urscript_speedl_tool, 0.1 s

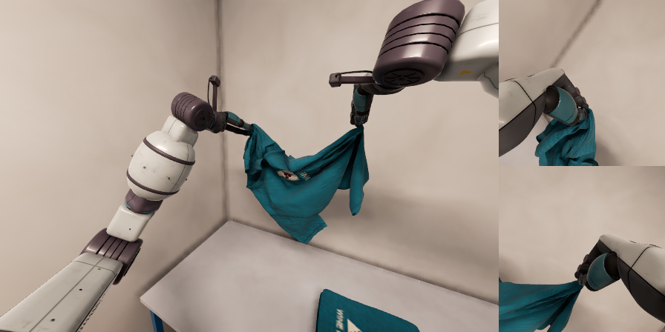R 315 -12 501, 26 77 59, 31 -64 70, 0, tips 18 51 152, 30 58 154, 5 66 154. L 1 21 657, 87 30 39, 42 -4 -91, 0, tips 22 -47 154, 31 -66 156, 6 -63 154. Base. Head 17 14. Camera 786, 0 25 97, 100 0 0

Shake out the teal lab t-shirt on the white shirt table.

speedl(in_tool([-0.053, -0.046, 0.051, -0.01, 0.19, -0.25]), a=5) # right
rq_move(255) # right
set_thumb([0.000, 0.000, 0.000]) # right
set_index([0.000, 0.000, 0.000]) # right
set_middle([0.000, 0.000, 0.000]) # right
speedl(in_tool([0.161, -0.051, -0.085, 0.38, -0.34, -0.09]), a=5) # left
rq_move(255) # left
set_thumb([0.000, 0.000, 0.000]) # left
set_index([0.000, 0.000, 0.000]) # left
set_middle([0.000, 0.000, 0.000]) # left
set_base([0.000, 0.000, 0.00])
set_head([0.00, 0.00])
